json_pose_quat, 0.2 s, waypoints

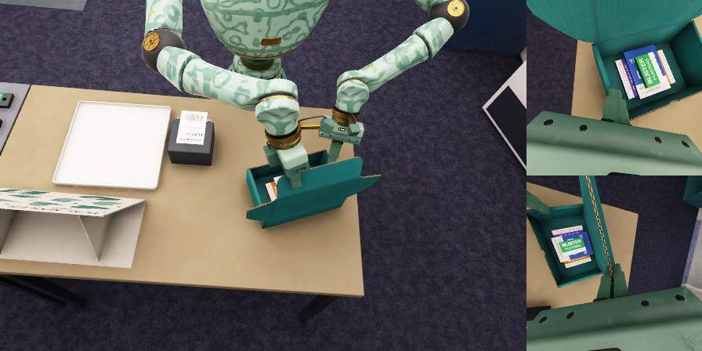R 632 -55 1022, 33 22 -92, 93 10 36, 2. L 510 106 851, 50 -22 -84, -41 -91 -1, 0. Base. Camera 971 -242 1745, -44 15 -88, 20 98 6
{"right": {"position": [0.632, -0.055, 1.022], "rotation": [0.056, 0.643, 0.739, 0.194], "gripper": 0.002}, "left": {"position": [0.510, 0.106, 0.851], "rotation": [0.056, 0.938, -0.200, 0.278], "gripper": 0.000}, "base": [0.000, 0.000, 0.000]}

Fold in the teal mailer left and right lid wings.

{"right": {"position": [0.636, -0.055, 1.022], "rotation": [0.079, 0.636, 0.736, 0.218], "gripper": 0.000}, "left": {"position": [0.509, 0.107, 0.842], "rotation": [0.055, 0.940, -0.200, 0.271]}}
